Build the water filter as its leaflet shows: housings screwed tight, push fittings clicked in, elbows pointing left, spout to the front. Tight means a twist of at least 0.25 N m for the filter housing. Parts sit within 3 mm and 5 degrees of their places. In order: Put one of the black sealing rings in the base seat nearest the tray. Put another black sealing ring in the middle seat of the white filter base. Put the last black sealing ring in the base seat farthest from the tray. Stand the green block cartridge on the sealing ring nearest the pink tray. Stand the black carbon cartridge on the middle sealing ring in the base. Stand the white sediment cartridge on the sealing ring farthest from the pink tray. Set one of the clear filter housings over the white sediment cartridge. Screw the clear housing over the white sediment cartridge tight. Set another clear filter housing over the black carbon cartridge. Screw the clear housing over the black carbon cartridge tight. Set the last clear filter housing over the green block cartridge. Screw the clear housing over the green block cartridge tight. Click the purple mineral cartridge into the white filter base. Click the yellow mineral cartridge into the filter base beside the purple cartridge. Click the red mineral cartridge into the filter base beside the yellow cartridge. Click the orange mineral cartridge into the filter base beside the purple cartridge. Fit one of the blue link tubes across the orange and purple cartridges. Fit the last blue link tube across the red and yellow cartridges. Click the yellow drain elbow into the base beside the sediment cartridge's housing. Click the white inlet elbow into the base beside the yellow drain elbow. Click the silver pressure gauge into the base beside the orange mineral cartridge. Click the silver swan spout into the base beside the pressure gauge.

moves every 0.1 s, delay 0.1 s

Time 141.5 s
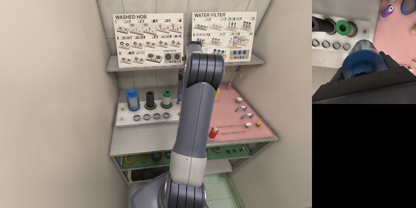C545 R546617405500600501586499551092e532545322

R448486504500497500500
R447490505501496501500
R447495507500496501500
R448498510500497500500
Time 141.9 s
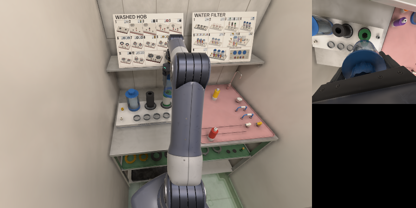C545 R523611407500600501583499556092e523545322

R449500514500497500500
R452502516500497500500
R460507516500498500500
R470511513500498500500
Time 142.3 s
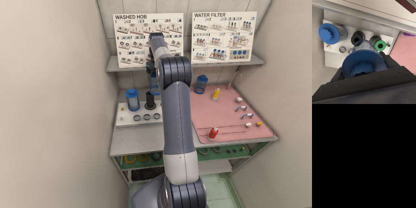C545 R500612413500600501580499560092e513551329

R483513508
R493511503
R499505500
R500501500
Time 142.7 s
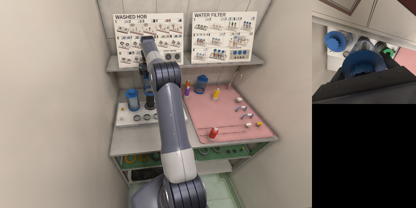C545 R491617418500600501579499561092e509557334

hold
hold
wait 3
R502498499
hold
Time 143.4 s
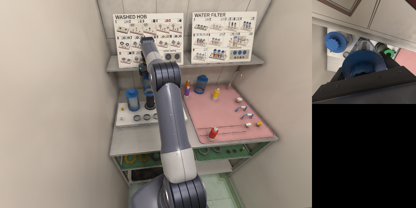C545 R491618418500600501579499561092e509557335

hold
hold
R501508499
R501519499
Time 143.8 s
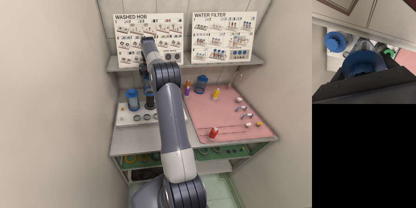C545 R492619418500600501579499561092e509557335

R500529499
R500535499500500501500
R500538499
R501537500500500500500
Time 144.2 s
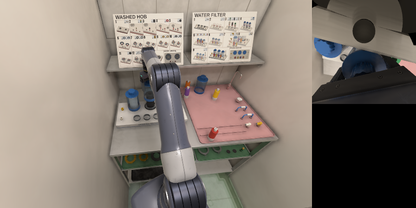C545 R491635418499600500579500561092e509560337

R501533499
R500528499
R500519499
R500513499
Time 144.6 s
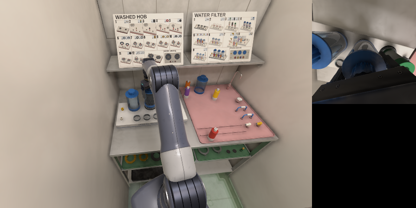C545 R491647418500600500579500561092e508562339

R501505499
hold
R501499499
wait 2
R501499499500507500500
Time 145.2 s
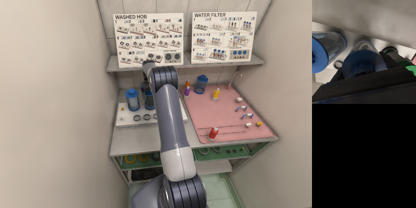C545 R491649418500600500579500561092e508563340

R501499499500516500500
R501499499500531500500
R501499499500546500500
R501499499500552500500
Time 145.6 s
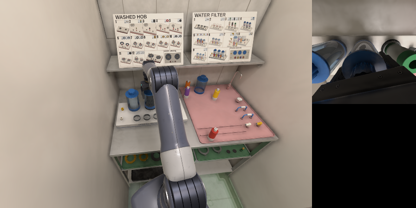C545 R492650418500600500598500520092e508564340

R501499499500553500500
R500499499500554500500
R500499499500553500500
R500499499500553500500
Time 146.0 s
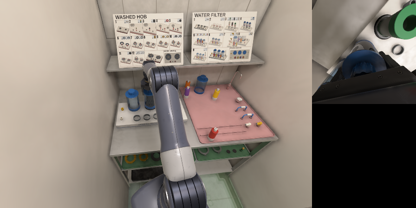C545 R492650418499600500581501442092e508563340

R500499499500553499500
R500499499500554499500
R500499499500553499500
R500499499500553499500
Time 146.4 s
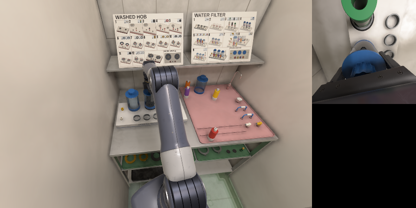C545 R492650418499600501524501403092e508563340

R500499500500553499500
R500499500500553500500
R500499500500553500500
R500499500500554500500
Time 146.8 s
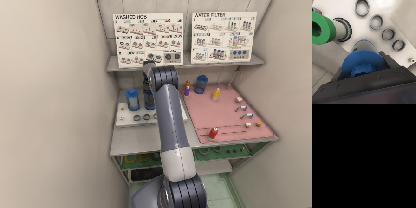C545 R492650418499600501437500422092e508563340

R500499500500549500500
R500499500499531500500
R500499500499510500500
hold
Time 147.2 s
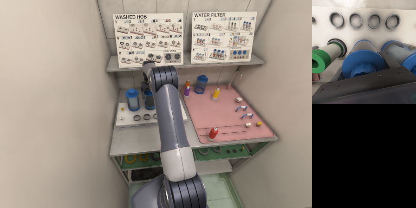C545 R492650418500600501409500459092e508563340

hold
R500500501500493500514
R500500501500484500512
R500500499499468500500
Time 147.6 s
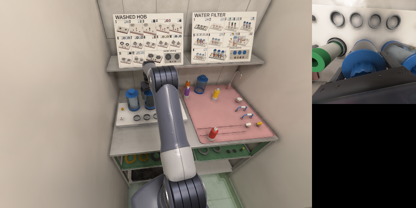C545 R492650418500600501414500450104e508564340

R500499498499453500500
R501499499500447500500
R501499499500446500500
R501499499500446500500
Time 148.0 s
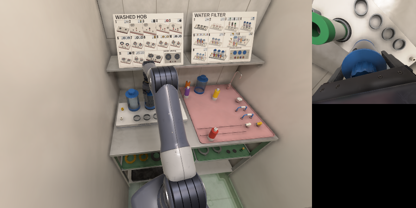C545 R492650418500600500462500408104e508564340

R500499499500446501500
R500499499500446501500
R501499499500446500500
R501499499500446500500
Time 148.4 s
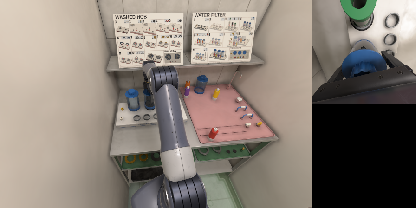C545 R492650418500600500551500414104e508564340

R500499499500446500500
R500499500500447500500
R500499500500447500500
R501500499500446500500
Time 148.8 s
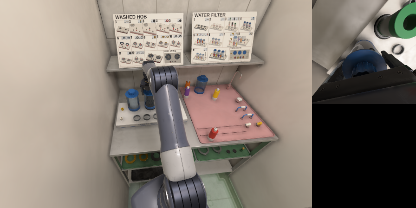C545 R491650418500600500598500478104e508564340

R501500499500446500500
R501499499500446500500
R500499499500446500500
R500499499500447500500
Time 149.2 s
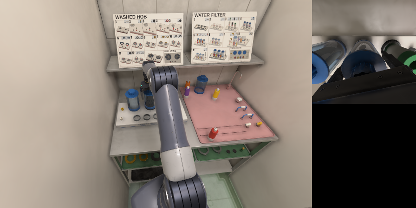C545 R492650418500600501582500557104e508563340

R500499499500446500500
R501499499500447500500
R501499499500446500500
R501499499500446500500
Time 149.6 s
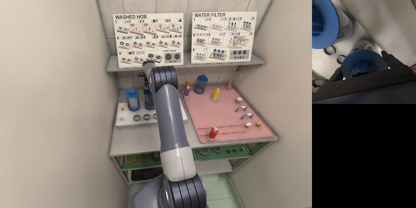C545 R492650418500600501515499599104e508563340

R500499499500446500500
R500499499500447500500
R500500499500447500500
R501500499500446500500
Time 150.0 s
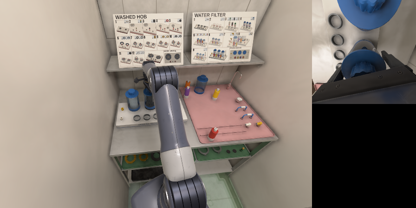C545 R491650418500600501438499578104e508563340

R501499499500446500500
R501499500500446500500
R500499500500450500500
R500499499500468500500
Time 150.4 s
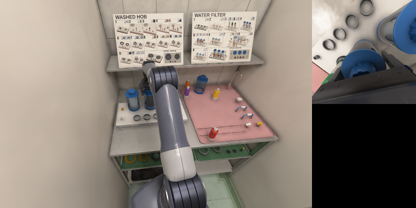C545 R492650418500600501402500519104e508564340

hold
hold
hold
R501500499500507500482
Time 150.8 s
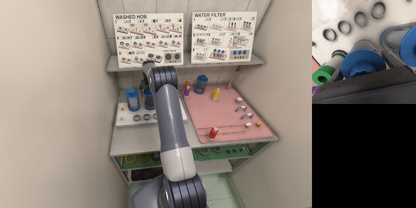C545 R491650418500600501400500500104e508563340

R501500499500516500500
R501499499500532500500
R500499500500546500500
R500499500500553500500
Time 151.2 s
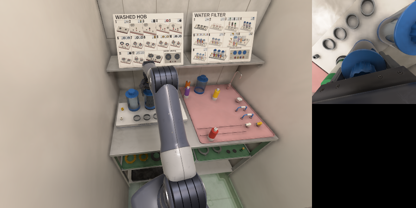C545 R492650418500600500407500536092e508564340

R500499500500553500492
R500499500500553500500
R500499500500554500500
R500499500500554500500
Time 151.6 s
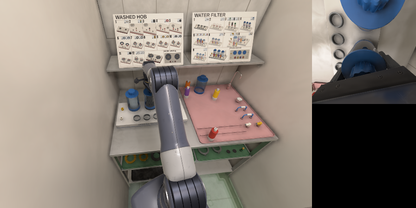C545 R492650418500600500462500592092e508564340

R500499500500554500500
R500499500500554499500
R500499500500553499500
R500499500500554500500
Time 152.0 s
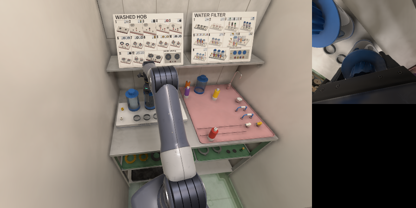C545 R492650418500600500550500586092e508564340

R500499500500554500500
R500499500500554500500
R500499500500554500500
R500499500500554500500
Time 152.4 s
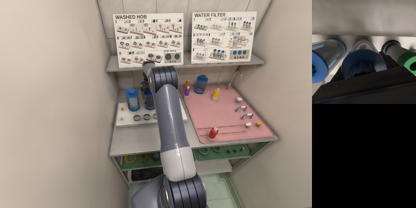C545 R492650418500600500595500531092e508564340

R500499500500554500500
R500499500500553500500
R500499500500554500500
R501499500500554499500
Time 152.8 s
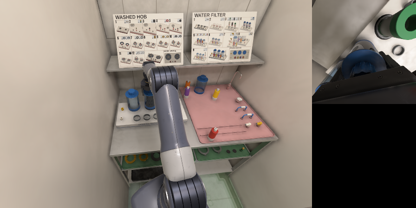C545 R491651418499600501582501443092e508564340

R501499500500554499500
R501499500500554499500
R501499500500553499500
R501499500500554500500
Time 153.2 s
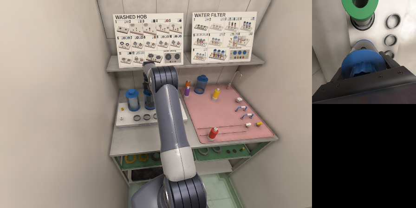C545 R491651418499600501515501401092e508564340

R501499500500554500500
R501499500499553500500
R501499500499553500500
R501499500499553500500
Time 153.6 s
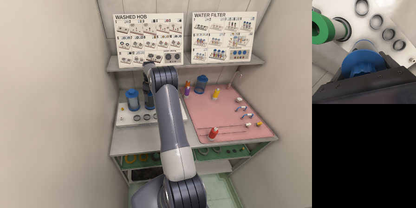C545 R492651418500600501446501416092e508564340

R500499500499551500500
R500499499499532500500
hold
hold
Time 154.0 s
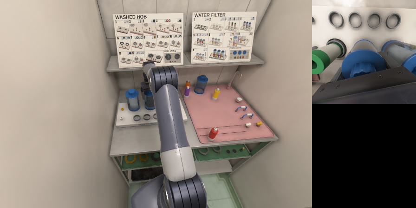C545 R491651418500600501409500460092e508564340

R501499500500500500500
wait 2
R500499500500493500514
R500499500500484500512
R501499499500468500500
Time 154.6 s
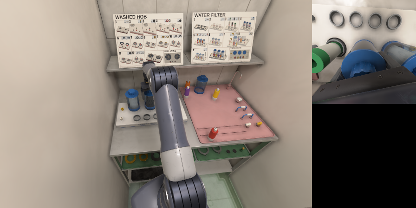C545 R491651418500600501412500453097e508564340

R501499498499453500500
R501499499500447500500
R500500499500447500500
R500499499500447500500
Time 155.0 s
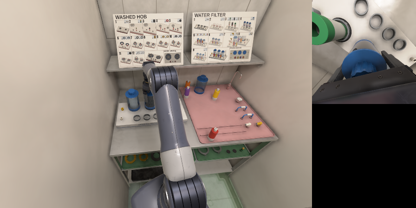C545 R492651418500600501463501407104e508564340

R500499499500447500500
R501499499500446500500
R501499499500446500500
R501499499500446501500
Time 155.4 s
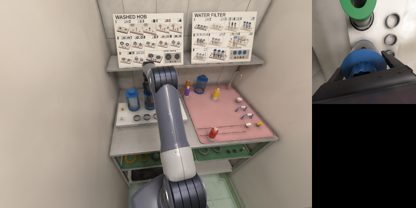C545 R491651418500600501542501409104e508564340

R501499499499446501500
R500499499500446500500
R500500500500446500500
R500499499500446500500
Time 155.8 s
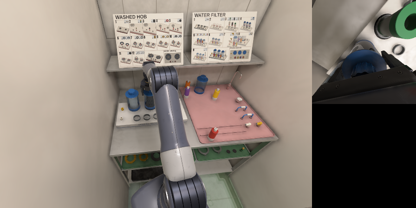C545 R491651418500600501595501469104e508564340

R501499499500447500500
R501499499500446500500
R501499499500446500500
R500499499500447500500
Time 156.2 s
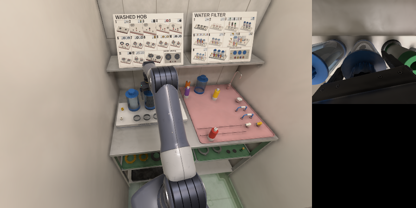C545 R492651418500600500588500548104e508564340

R500499499500446500500
R500500499500446500500
R501500500500446500500
R501499499500446501500
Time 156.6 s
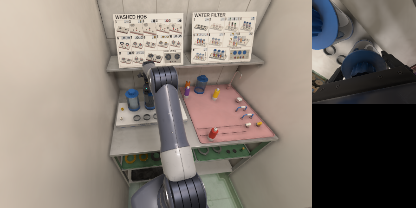C545 R491651418500600500525500597104e508564340

R501499499500446501500
R500499499500446500500
R500499499500447500500
R500499499500447500500
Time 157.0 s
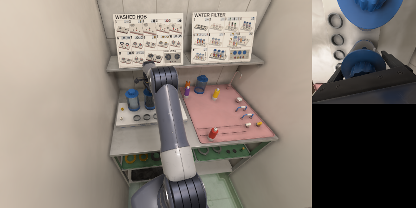C545 R491651418500600500446500584104e508564340

R501499500501446500500
R500499500500446500500
R501499499500450500500
R501500499500469501500
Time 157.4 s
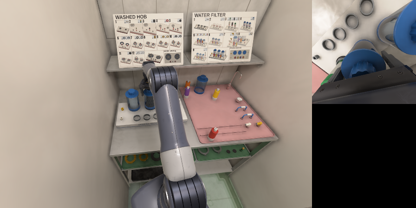C545 R491651418500600500402500519104e508564340

R501499499500489501500
hold
hold
R500499499500507500482
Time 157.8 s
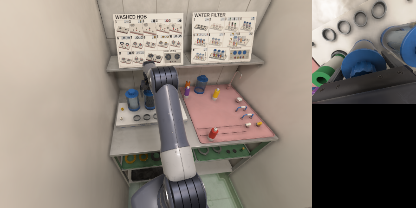C545 R492651418499600500400499500104e508564340

R500499499500516500500
R500500499500532500500
R501500499500547500500
R500500499500553499500
